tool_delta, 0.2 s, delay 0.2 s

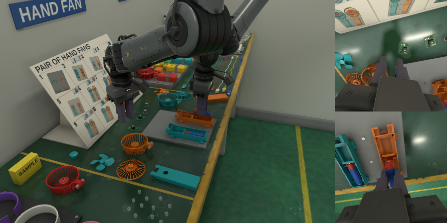R 115 461 802, 0 100 0, 34 0 94, 17. L -149 450 747, 0 100 0, 70 0 72, 23. Base. Camera 524, -1 50 87, 100 2 0

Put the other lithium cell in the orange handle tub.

R500501511500500500495 L508517505 B500500500
